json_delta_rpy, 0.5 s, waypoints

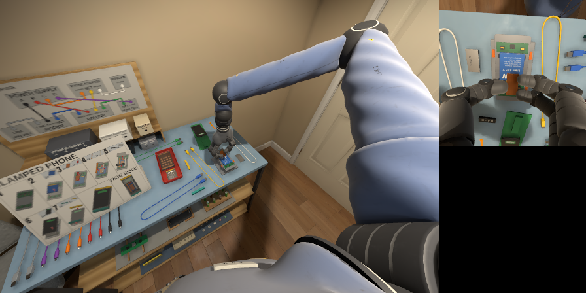R 665 -178 78, 1 0 -100, -26 97 -1, 14, tips 0 -20 159, 15 17 160, -15 17 160. Base. Head -15 45. Camera 135 -26 694, 68 -17 -71, -25 -97 0

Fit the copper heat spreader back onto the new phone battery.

{"arm": {"position": {"x": -25.2, "y": -10.7, "z": -8.4}, "rotation": {"roll": -0.1, "pitch": 0.5, "yaw": 0.0}, "grip": 0.00, "thumb": {"thumb_x": 0.0, "thumb_y": 11.2, "thumb_z": -6.5}, "index": {"index_x": 0.0, "index_y": -9.0, "index_z": -4.5}, "middle": {"middle_x": 0.0, "middle_y": -9.0, "middle_z": -4.5}}}
